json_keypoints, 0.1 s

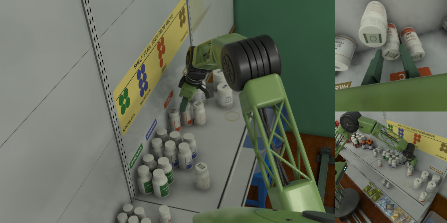R 1002 -36 81, 25 24 -94, -69 72 0, 38. Base. Camera -299 449 1145, 75 -24 -61, -38 -92 -11
{"arm": {"points": [972.6, -64.4, 193.7, 1022.4, -57.1, 81.0, 982.2, -15.0, 80.9]}, "base": [0.0, 0.0, 0.000]}

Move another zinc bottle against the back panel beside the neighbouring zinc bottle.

{"arm": {"points": [974.8, -64.6, 196.2, 1021.9, -54.3, 83.5, 987.0, -18.0, 83.5]}}
